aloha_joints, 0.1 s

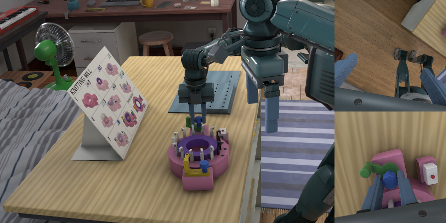R joints 67 49 -66 109 -102 100 158, 434 -217 85, 0 0 -100, -98 21 0, 24. L joints 152 56 -121 94 -57 110 -145, 387 331 388, 0 0 -100, 0 -100 0, 110. Torso joints 388. Base. Camera 608 1077 800, -5 -89 -46, -99 11 -10
[2.645, 0.975, -2.117, 1.639, -0.987, 1.917, -2.536, 1.00, 1.162, 0.859, -1.156, 1.906, -1.788, 1.745, 2.754, 0.22, 0.388, 0.000, 0.000, 0.000]

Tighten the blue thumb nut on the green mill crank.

[2.645, 0.975, -2.117, 1.640, -0.987, 1.917, -2.536, 1.00, 1.162, 0.859, -1.155, 1.907, -1.788, 1.746, 2.759, 0.17, 0.388, 0.000, 0.000, 0.000]
